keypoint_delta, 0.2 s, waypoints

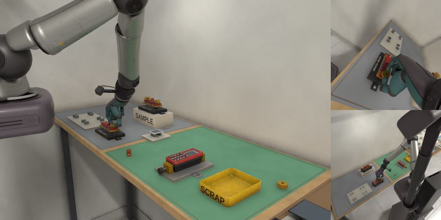R -210 337 1038, 0 100 -1, -59 1 81, 11, tips 17 28 107, 18 63 108, 7 44 69, -10 41 61, -21 40 55. Base. Camera 379, 0 25 97, 100 1 0

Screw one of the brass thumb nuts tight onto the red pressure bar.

R500500497480501506516500496t501508497i501491496m500500497r500501497l500500499 B500500500
